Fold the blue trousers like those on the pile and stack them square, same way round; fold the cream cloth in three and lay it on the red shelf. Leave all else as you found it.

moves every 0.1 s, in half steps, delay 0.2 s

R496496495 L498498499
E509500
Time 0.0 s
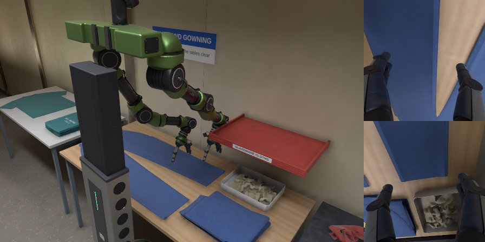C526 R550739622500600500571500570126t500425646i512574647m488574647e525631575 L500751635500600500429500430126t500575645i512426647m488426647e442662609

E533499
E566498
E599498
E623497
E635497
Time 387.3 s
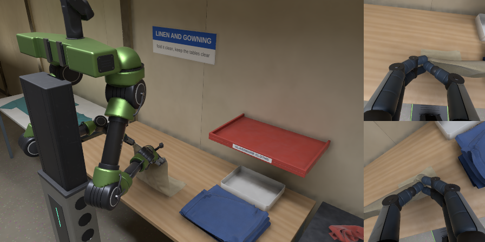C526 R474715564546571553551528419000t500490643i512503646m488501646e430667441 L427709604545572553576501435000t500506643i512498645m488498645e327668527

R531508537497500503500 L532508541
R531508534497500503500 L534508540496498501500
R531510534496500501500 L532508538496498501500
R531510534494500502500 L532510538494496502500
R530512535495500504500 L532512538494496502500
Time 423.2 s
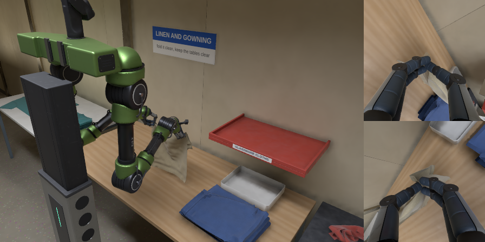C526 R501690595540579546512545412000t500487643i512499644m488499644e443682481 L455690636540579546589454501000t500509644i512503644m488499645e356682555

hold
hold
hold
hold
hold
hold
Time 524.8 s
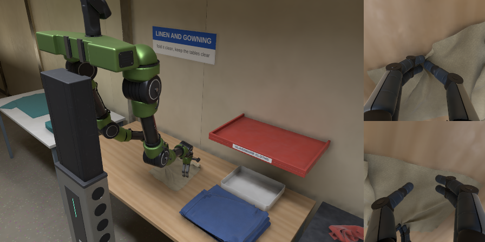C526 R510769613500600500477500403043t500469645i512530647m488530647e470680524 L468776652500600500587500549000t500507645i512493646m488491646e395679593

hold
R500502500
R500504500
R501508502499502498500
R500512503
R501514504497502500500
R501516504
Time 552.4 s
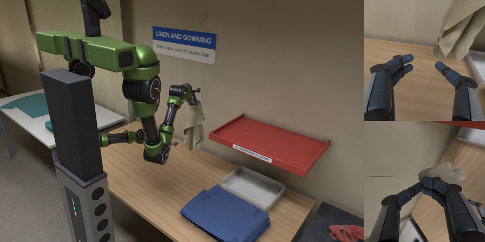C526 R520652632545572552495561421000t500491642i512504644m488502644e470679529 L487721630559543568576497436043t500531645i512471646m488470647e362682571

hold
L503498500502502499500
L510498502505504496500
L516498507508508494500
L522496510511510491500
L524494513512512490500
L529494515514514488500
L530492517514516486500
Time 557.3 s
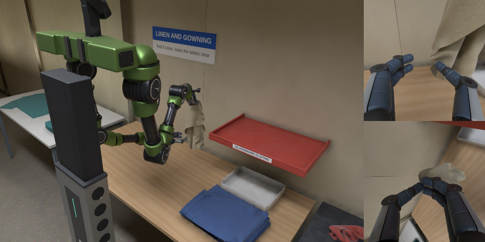C526 R520652632545572552495561421000t500491642i512504644m488502644e469679528 L503722646581514557558500418043t500531645i512470646m488470647e382682581

L523496493
L523494499
L521494503
L521494506
L519494510
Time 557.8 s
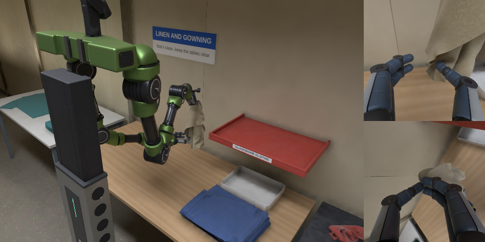C526 R520652632545572552495561421000t500491642i512504644m488502644e469679528 L508721645581514557558500418043t500531645i512470646m488470647e385682583

L519494513
L516496513
L514494514
L510496512
L506498508
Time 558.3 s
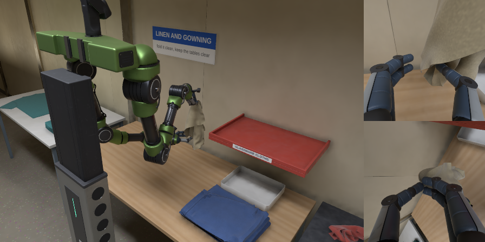C526 R520652632545572552495561421000t500491642i512504644m488502644e469679528 L512720648581514557558500418043t500531645i512470646m488470647e389681585

L504498505
hold
hold
L499498498
hold
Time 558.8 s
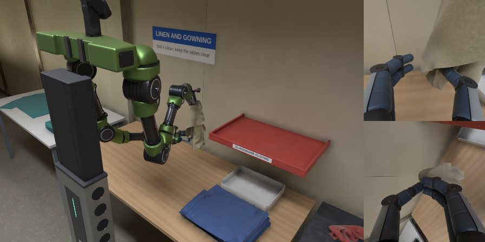C526 R520652632545572552495561421000t500491642i512504644m488502644e469679528 L513720649581514557558500418043t500531645i512470646m488470647e391681587

hold
hold
hold
hold
hold
hold
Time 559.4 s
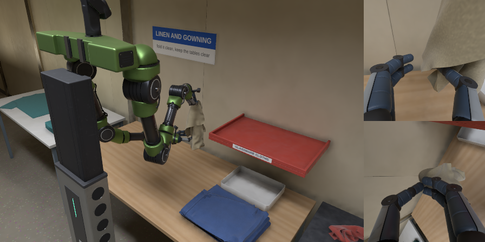C526 R520652632545572552495561421000t500491642i512504644m488502644e469679528 L513720649581514557558500418043t500531645i512470646m488470647e391681587

hold
hold
hold
hold
hold
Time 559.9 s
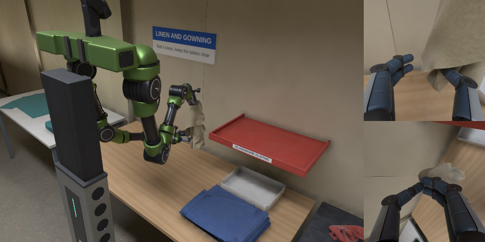C526 R520652632545572552495561421000t500491642i512504644m488502644e469679528 L513720649581514557558500418043t500531645i512470646m488470647e391681587

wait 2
L497496497t500495500i500504500m500506499
L496492495
L493488495i500504500m500505500
L493484495t500496500i500504500m500504500
L493484495t500496500i500504500m500504500
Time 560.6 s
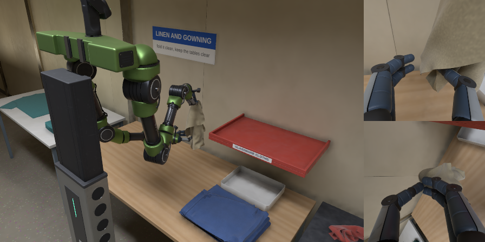C526 R520652632545572552495561421000t500491642i512504644m488502644e469679528 L513720649581514557558500418035t500527645i512474646m488474646e390681586

L493484495t500496500i500504500m500505500
L493486495t500496500i500504500m500504500
L495488494t500496500i500504500m500504500
L496490495t500496500i500504500m500504500
Lt500496500i500504500m500504500
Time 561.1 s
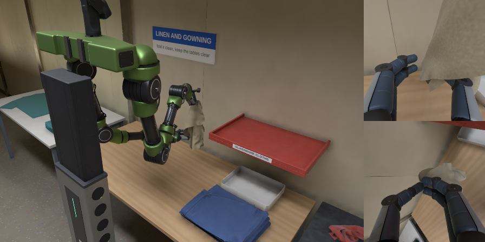C526 R520652632545572552495561421000t500491642i512504644m488502644e469679528 L512717648581514557558500418024t500521645i512479646m488480646e388682585

Lt500496500i500504500m500504500
Lt500496500i500504500m500504500
Lt500496500i500504500m500504500
Lt500496500i500504500m500504500
Lt500496500i500504500m500504500
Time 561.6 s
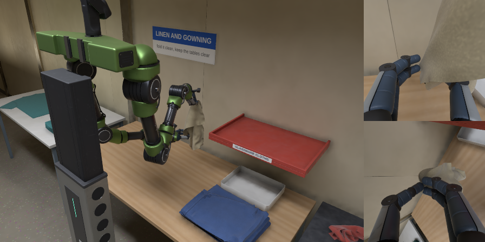C526 R520652632545572552495561421000t500491642i512504644m488502644e469679528 L511716648581514557558500418012t500515645i512485646m488486646e388682584

Lt500496500i500504500m500504500
Lt500496500i500504500m500505500
Lt500496500i500504500m500505500
Lt500496500i500504500m500505500
Lt500495500i500505500m500505500
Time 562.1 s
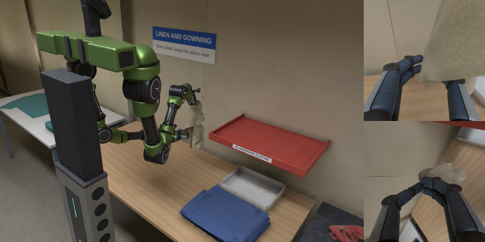C526 R520652632545572552495561421000t500491642i512504644m488502644e469679528 L511716648581514557558500418001t500509645i512490646m488492647e388682584

Lt500494500i500506500m500506500
Lt500499499i500507499m500507499
Li500508498
Lt500489496i500507497m500509496
Lt500477490i500514493m500515492
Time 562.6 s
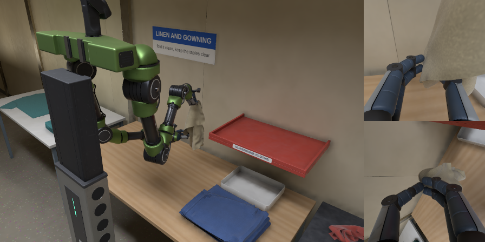C526 R520652632545572552495561421000t500491642i512504644m488502644e469679528 L511716648581514557558500418000t500510647i512493648m488494649e388682584

Lt500469482i500521488m500522487
Lt500468479i500524486m500525485
Lt500468480m500524486
hold
hold
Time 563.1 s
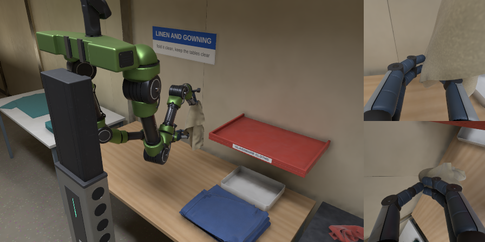C526 R520652632545572552495561421000t500491642i512504644m488502644e469679528 L511716648581514557558500418000t500508646i512493647m488496647e388682584

hold
hold
hold
hold
hold
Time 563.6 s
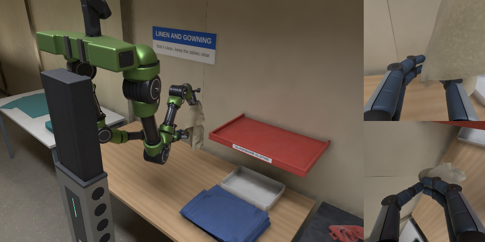C526 R520652632545572552495561421000t500491642i512504644m488502644e469679528 L511716648581514557558500418000t500508647i512493647m488496647e388682584

hold
R500500500 L494498502498500501500
R503502503 L488498508
R505504509500498500500 L479496515498502504500
R508506512 L474494522500502506500
R509508516497498500500 L468492527498500507500
R510510518 L465490530498500507500
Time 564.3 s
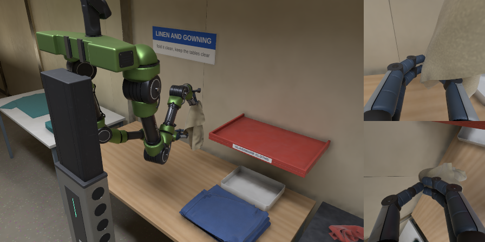C526 R521653634545572553496560420000t500491642i512504644m488502644e470679529 L509716650581516556557500418000t500508647i512493647m488496647e387682584

R511512522497498500500 L463486531496500508500
R511512522497498500500 L462482532496500508500
R512510524 L463480531498500507500
R512510524497498500500 L463480531498500507500
R514512525 L463480531498500507500
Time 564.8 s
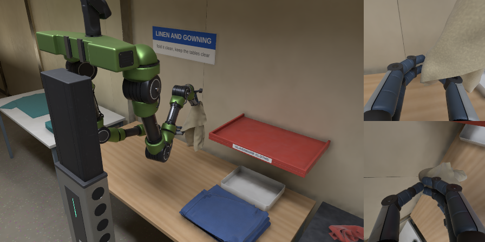C526 R524656639544573551497559419000t500491642i512504644m488502644e472678532 L502713657580521556557502418000t500508646i512493647m488496647e384682584

R514512525497498500500 L466478531499498508500
R512512527497498500500 L466476531498498510500
R511512525497496500500 L469474532498498510500
R511510525497496500500 L471472530496498508500
R512510524496498501500 L472470532498496507500
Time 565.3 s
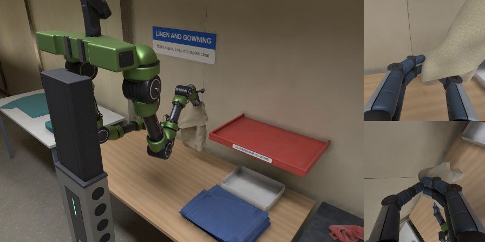C526 R527659644544575550498557418000t500491642i512504644m488502644e474676536 L495709664578527556557504418000t500508646i512493647m488496647e383682584

R511510525496498501500 L473468530496496508500
R511510525 L476466531499498508500
R511510525497498500500 L476464531499498508500
R511510525497498500500 L478464529498498507500
R512510527497496500500 L478462529496498508500
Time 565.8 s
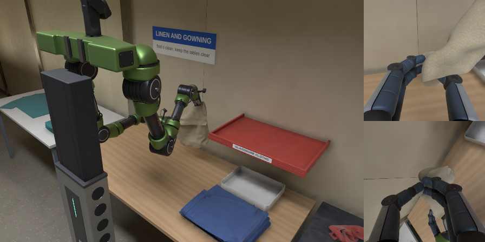C526 R529661650542576549499554416000t500491642i512504644m488502644e476674541 L489703671576533557558506419000t500508646i512493647m488496647e383682585

R511512525 L479462528496498508500
R511510525496496501500 L479462528498498510500
R511508525 L481462527499498508500
R512510527496498501500 L481458527499496508500
R512512527496498501500 L480458525498496510500
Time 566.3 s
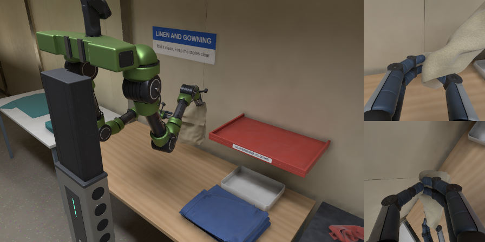C526 R532664656541578548501552415000t500491642i512504644m488502644e478672545 L485695677573538557559508419000t500508646i512493647m488496647e385682589

R512510527497496500500 L481456524496496508500
R512510527497496500500 L483458523496496508500
R512510527497496500500 L484456524496496508500
R512512527496496501500 L484456521498496510500
R512510527494496500500 L484454521498498510500
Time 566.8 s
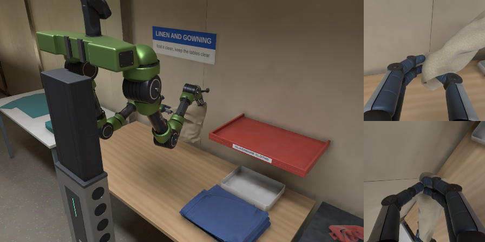C526 R535667662540579546503550413000t500491642i512504644m488502644e480669550 L481687683569544558560510421000t500508646i512493647m488496647e387681593

R514510525496494498500 L486454520498498510500
R514510525496494498500 L487452519498496510500
R512510524 L489452518496496508500
R511510522497496500500 L492454515496496508500
R511508519497496500500 L493458514496496508500
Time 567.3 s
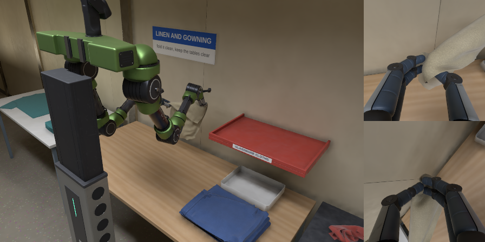C526 R537669668538581545506547412000t500491642i512504644m488502644e483665554 L478678688564549558561513422000t500508646i512493647m488496647e390679599

R509506516497496500500 L495466510498498507500
R506504510497498500500 L495472507500498506500
R504500505
L499488498
hold
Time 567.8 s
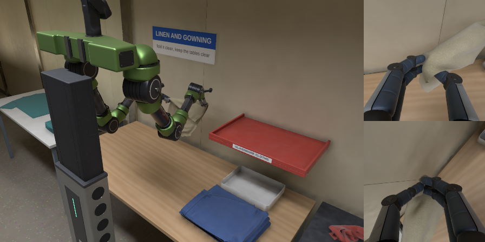C526 R539671672538582544508545411000t500491642i512504644m488502644e485663558 L477672690561553559562514423000t500508646i512493647m488496647e392677604

hold
hold
hold
hold
hold
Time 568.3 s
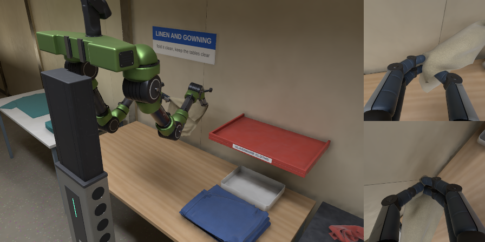C526 R539671672538582544508545411000t500491642i512504644m488502644e485662558 L477671690561553559562514423000t500508646i512493647m488496647e393677604

hold
hold
hold
hold
hold
